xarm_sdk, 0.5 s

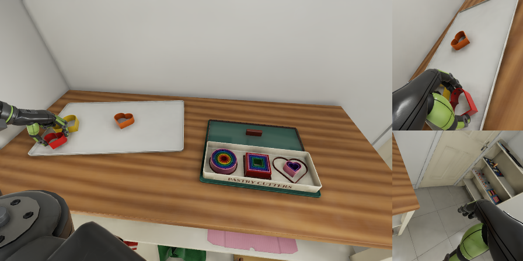R 328 -482 272, 1 0 -100, 87 -49 1, 96, tips 15 -12 123, 21 106 124, 4 106 125, -13 107 122, -28 104 102. L 230 712 49, -1 0 -100, -99 14 1, 49, tips 15 -14 125, 24 -79 126, 6 -78 125, -10 -40 61, -21 -40 55. Base. Head 30 44. Camera 90 42 524, 62 36 -69, 50 -87 0
right.set_servo_cartesian([327.5, -481.5, 271.7, 179.5, -0.2, 60.9])
right.set_gripper_position(850)
right.move_thumb(15.0, -12.0, 123.1)
right.move_index(21.1, 105.7, 124.2)
right.move_middle(4.0, 106.3, 125.3)
right.move_ring(-12.5, 106.7, 121.6)
right.move_little(-28.1, 104.4, 102.2)
left.set_servo_cartesian([230.1, 712.2, 48.7, 179.4, -0.1, -98.1])
left.set_gripper_position(435)
left.move_thumb(15.2, -14.2, 124.5)
left.move_index(24.2, -79.0, 125.7)
left.move_middle(5.8, -77.6, 125.4)
left.move_ring(-9.8, -40.3, 60.9)
left.move_little(-20.9, -40.2, 55.0)
base.move(0.0, 0.0, 0.0)
head.move(29.9, 44.0)

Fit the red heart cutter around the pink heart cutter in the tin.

right.set_servo_cartesian([327.2, -481.6, 271.8, 179.5, -0.2, 60.9])
left.set_servo_cartesian([247.3, 683.3, 100.7, 179.4, 0.0, -98.8])
left.set_gripper_position(305)
left.move_thumb(15.6, -27.7, 122.9)
left.move_index(23.5, -71.8, 125.1)
left.move_middle(5.8, -71.2, 124.3)
left.move_ring(-9.8, -41.2, 57.5)
left.move_little(-21.2, -40.7, 52.0)
head.move(30.0, 44.0)
